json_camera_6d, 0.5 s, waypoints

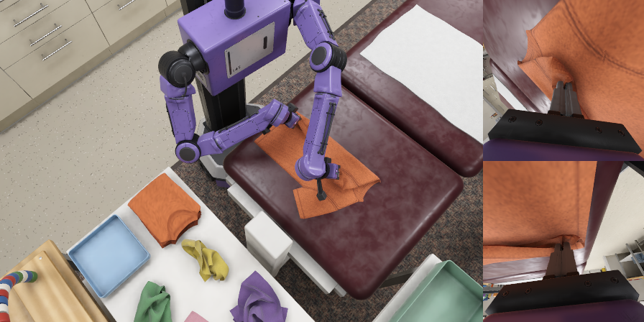R 207 -170 1401, 45 -4 89, -68 -66 31, 4. L 334 47 1295, 58 14 81, -81 -5 59, 4. Base. Camera 2024, -4 -40 -92
{"right": {"position": [0.207, -0.170, 1.401], "rotation": [-0.577, 0.750, 0.324, -0.682, -0.660, 0.314], "gripper": 0.004}, "left": {"position": [0.334, 0.047, 1.295], "rotation": [-0.125, 0.989, -0.082, -0.808, -0.054, 0.586], "gripper": 0.004}, "base": [0.000, 0.000, 0.000]}

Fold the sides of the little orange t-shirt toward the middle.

{"right": {"position": [0.206, -0.168, 1.405], "rotation": [-0.578, 0.750, 0.322, -0.682, -0.661, 0.313], "gripper": 0.000}, "left": {"position": [0.333, 0.052, 1.304], "rotation": [-0.125, 0.988, -0.087, -0.807, -0.050, 0.589], "gripper": 0.006}, "base": [0.000, 0.000, 0.000]}
